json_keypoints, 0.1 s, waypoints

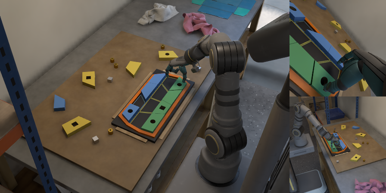R 356 -282 915, 1 0 -100, 100 2 1, 41, tips 13 3 105, 12 76 106, 5 37 62. Base. Camera -35 696 1798, 35 -64 -69, -87 -49 1
{"arm": {"points": [355.1, -282.7, 1034.7, 325.2, -282.9, 914.5, 386.5, -281.9, 914.9], "thumb": [12.6, 2.5, 104.6], "index": [12.3, 76.1, 105.6], "middle": [5.3, 36.7, 62.0]}, "base": [0.0, 0.0, 0.000]}

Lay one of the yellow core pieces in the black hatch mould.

{"arm": {"points": [408.0, -286.7, 1046.6, 376.7, -286.6, 926.8, 438.3, -287.1, 926.5], "thumb": [12.6, 2.1, 104.6], "index": [12.4, 76.4, 105.6], "middle": [5.3, 36.2, 61.5]}, "base": [0.1, 0.7, 0.000]}
